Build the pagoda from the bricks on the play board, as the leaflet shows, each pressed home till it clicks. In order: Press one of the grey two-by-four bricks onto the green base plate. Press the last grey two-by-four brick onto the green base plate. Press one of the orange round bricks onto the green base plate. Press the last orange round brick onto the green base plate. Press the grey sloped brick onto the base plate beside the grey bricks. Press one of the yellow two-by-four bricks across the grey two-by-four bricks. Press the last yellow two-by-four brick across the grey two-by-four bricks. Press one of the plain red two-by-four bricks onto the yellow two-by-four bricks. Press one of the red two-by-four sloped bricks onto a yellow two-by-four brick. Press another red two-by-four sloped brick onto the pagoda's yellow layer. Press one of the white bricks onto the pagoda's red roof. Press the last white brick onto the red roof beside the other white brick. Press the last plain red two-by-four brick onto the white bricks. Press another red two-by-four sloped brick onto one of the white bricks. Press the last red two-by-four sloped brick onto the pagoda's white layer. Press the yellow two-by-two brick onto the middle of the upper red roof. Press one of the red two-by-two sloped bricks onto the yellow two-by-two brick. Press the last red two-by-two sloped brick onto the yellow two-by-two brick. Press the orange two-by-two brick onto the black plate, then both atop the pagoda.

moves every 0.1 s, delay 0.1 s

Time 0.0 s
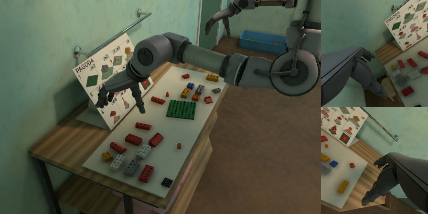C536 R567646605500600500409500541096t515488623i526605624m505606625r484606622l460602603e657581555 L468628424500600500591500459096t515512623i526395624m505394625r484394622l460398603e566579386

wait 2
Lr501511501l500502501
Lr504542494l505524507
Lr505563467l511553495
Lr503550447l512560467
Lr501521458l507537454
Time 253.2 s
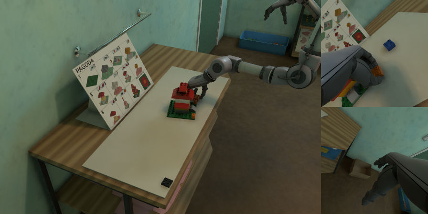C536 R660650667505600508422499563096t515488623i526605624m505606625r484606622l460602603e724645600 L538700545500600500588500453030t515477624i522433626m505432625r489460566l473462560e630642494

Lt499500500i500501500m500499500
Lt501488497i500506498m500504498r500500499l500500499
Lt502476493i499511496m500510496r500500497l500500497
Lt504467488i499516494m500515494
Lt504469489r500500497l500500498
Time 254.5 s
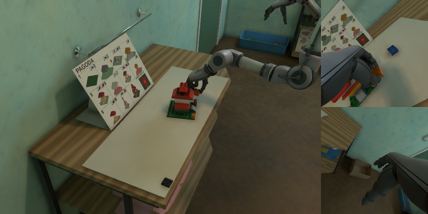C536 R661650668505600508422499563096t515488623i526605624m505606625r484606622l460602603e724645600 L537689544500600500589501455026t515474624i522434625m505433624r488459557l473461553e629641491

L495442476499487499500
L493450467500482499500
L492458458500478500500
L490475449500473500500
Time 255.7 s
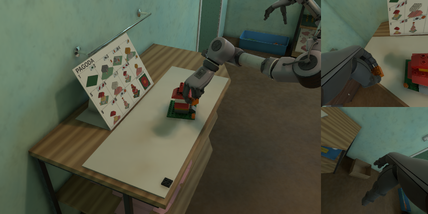C536 R661650667505600508422499563096t515488623i526605624m505606625r484606622l460602603e724645601 L526668488500600500582500557026t515474624i522434625m505433624r488458556l472460551e612612450

L490535451500472501500
L492537459500477501500
L494538467499482500500
L497533481499489500500
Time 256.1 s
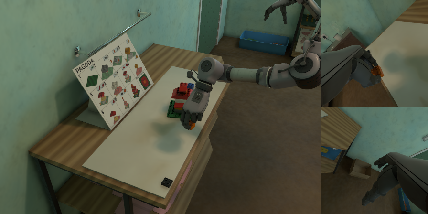C536 R660650667505600508422499563096t515488623i526605624m505606625r484606622l460602603e724645600 L522682467500600501554500584026t515474624i522434625m505433624r488458556l472460551e611617456

L498527492499494500500
L499516498
hold
hold
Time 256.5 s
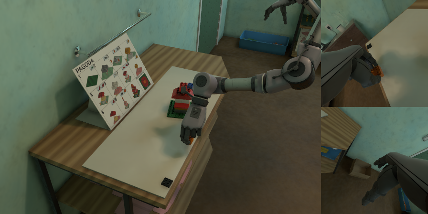C536 R661650668506600508422499563096t515488623i526605624m505606625r484606622l460602603e724645600 L521693461500600500544500590026t515474624i522434625m505433624r488458556l472460551e610623464

hold
hold
hold
L500500501
L500500502
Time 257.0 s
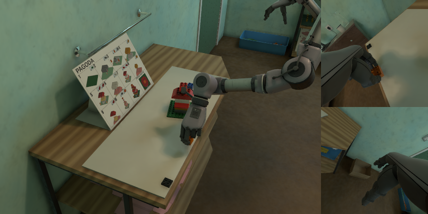C536 R661650667506600508422499563096t515488623i526605624m505606625r484606622l460602603e724645600 L521693461500600499544501590026t515474624i522434625m505433624r488458556l472460551e610624465

hold
hold
hold
hold
B498507500
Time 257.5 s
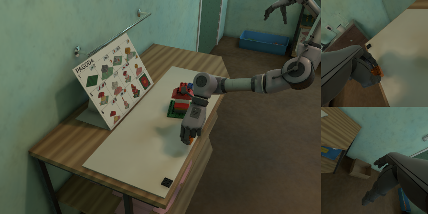C536 R661650667506600508422499563096t515488623i526605624m505606625r484606622l460602603e724645600 L521693462500600499544501590026t515474624i522434625m505433624r488458556l472460551e610624465

B495519500
B491535501
B488547501
B485556501
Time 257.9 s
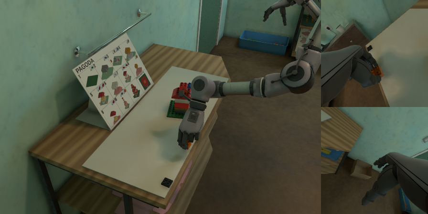C536 R656649659506600508422499563096t515488623i526605624m505606625r484606622l460602603e721645594 L518694453500600499544501590026t515474624i522434625m505433624r488458556l472460551e607624458

B484560501
L501501500501500500500 B484560501
L500500499 B485557500
B486550500
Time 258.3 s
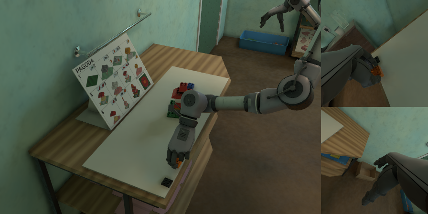C536 R645650635505600508422499562096t515488623i526605624m505606625r484606622l460602603e711645572 L507693429500600500544500590026t515474624i522434625m505433624r488458556l472460551e597624435

B489540501
B493527501
B497512500
hold
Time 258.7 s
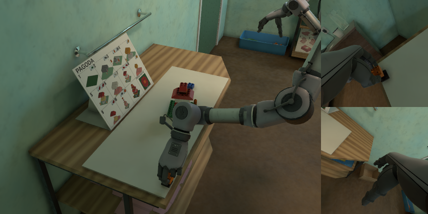C536 R639650620505600508422499562096t515488623i526605624m505606625r484606622l460602603e703645555 L500693414500600500544500590026t515474624i522434625m505433624r488458556l472460551e590623418

hold
hold
Lt505469489i499517494m500513496r500499499l500499500
hold
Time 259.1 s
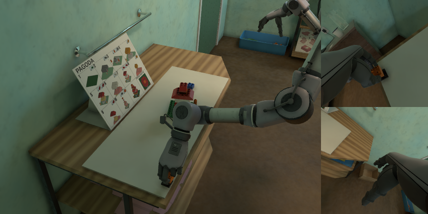C536 R639650621505600508422499562096t515488623i526605624m505606625r484606622l460602603e703645555 L501694415500600500544500590026t515474624i522434625m505433624r488458556l472460551e590624418

hold
hold
hold
hold
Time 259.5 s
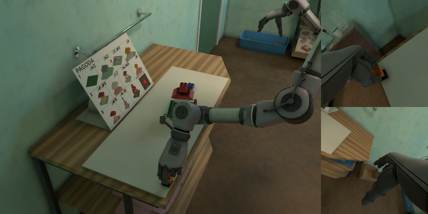C536 R639650621505600508422499562096t515488623i526605624m505606625r484606622l460602603e703645555 L501693415500600500544500590026t516474624i522434625m505434625r488457556l472460551e590624418

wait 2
L499503502499502500500
L498506504499503500500
L498508504499502500500
L499507501
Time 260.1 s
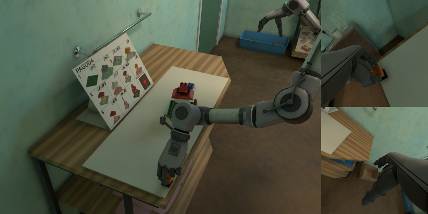C536 R639650621505600508422499562096t515488623i526605624m505606625r484606622l460602603e703645555 L500695416500600499546501589026t516474624i522434625m505434625r488457556l472460551e590625419

L500506500
L500504499
L500503500
L500502500
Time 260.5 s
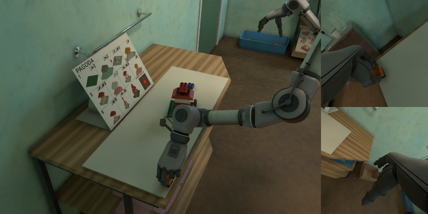C536 R639650621505600508422499562096t515488623i526605624m505606625r484606622l460602603e703645555 L500697416500600499546501589026t516474624i522434625m505434625r488457556l472460551e590626422

hold
hold
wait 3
L501503500
L502505500
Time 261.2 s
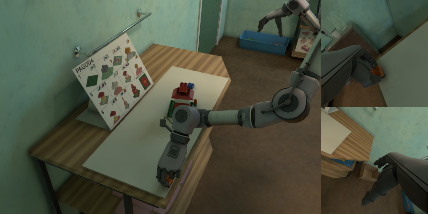C536 R639650621505600508422499562096t515488623i526605624m505606625r484606622l460602603e703645555 L500698416500600499546501589026t516474624i522434625m505434625r488457556l472460551e590626422

L502507500
L503508500
L504509501
L504508501
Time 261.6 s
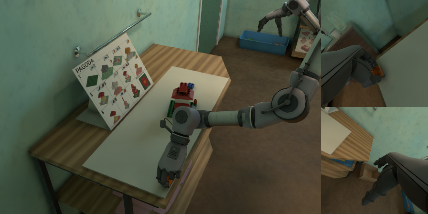C536 R639650621505600508422499562096t515488623i526605624m505606625r484606622l460602603e703645555 L500699416499600499546502589026t516475624i522434625m505434625r488457556l472460551e590627423

hold
L504508501
Lt503469489m500513495
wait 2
L503506500
L502504500
L501502500
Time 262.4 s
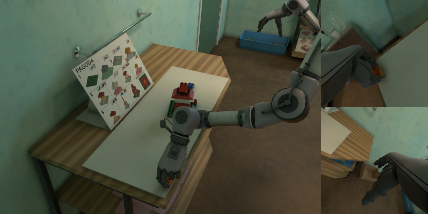C536 R639650621505600508422499562096t515488623i526605624m505606625r484606622l460602603e703645554 L500699416499600499546501589025t515475624i522434625m505434625r488457556l472460551e590627423

L501501500500500500500
L500500500
L500500500
L500497500
L500493500
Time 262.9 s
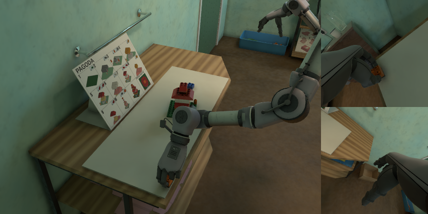C536 R639650621505600508422499562096t515488623i526605624m505606625r484606622l460602603e703645555 L500698416500600499546501589026t515475624i522434625m505434625r488457556l472460551e590627423

L500483501500501500500
L501473505500504500500
L503465520500516500500
L507461537500528500500
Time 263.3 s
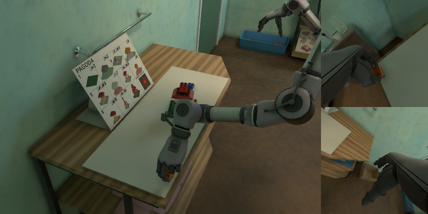C536 R639649621505600508422499562096t515488623i526605624m505606625r484606622l460602603e703645555 L500690417499600498550502587026t515475624i522434625m505434625r488457556l472460551e590624418

L510464550500538500500
L511471555500542499500
L511476557500544499500
L511479558501544500500
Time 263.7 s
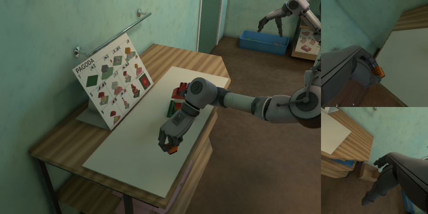C536 R639650621505600508422499562096t515488623i526605624m505606625r484606622l460602603e703645555 L504676438499600498588502548026t515475624i522434625m505434625r488457556l472460551e594616405

L511481558502544500500
L511482558501545499500
L510482559501545499500
L510483559501544500500
